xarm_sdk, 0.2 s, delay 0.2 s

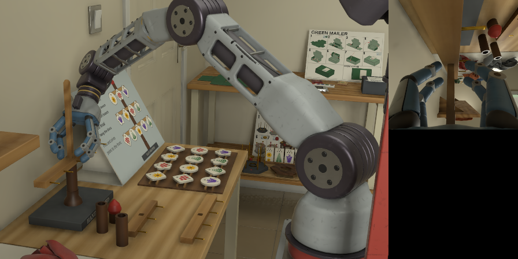R 925 -117 165, -1 70 -71, -100 -2 -1, 44, tips 18 -29 147, 18 30 147, -18 29 147, -18 -29 146. Base. Camera 315 976 614, 25 -92 -30, -96 -26 2
arm.set_servo_cartesian([924.8, -116.8, 165.3, -179.5, 44.5, -88.8])
arm.set_gripper_position(294)
arm.move_thumb(18.3, -29.2, 146.8)
arm.move_index(18.4, 30.3, 146.9)
arm.move_middle(-18.4, 28.7, 146.5)
arm.move_ring(-18.4, -28.8, 146.4)
base.move(0.0, 0.0, 0.0)

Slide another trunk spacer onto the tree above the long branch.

arm.set_servo_cartesian([911.4, -173.8, 193.3, -176.1, 41.2, -92.5])
arm.set_gripper_position(320)
arm.move_thumb(18.3, -32.2, 146.8)
arm.move_index(18.4, 31.4, 146.9)
arm.move_middle(-18.4, 31.7, 146.5)
arm.move_ring(-18.4, -31.8, 146.4)
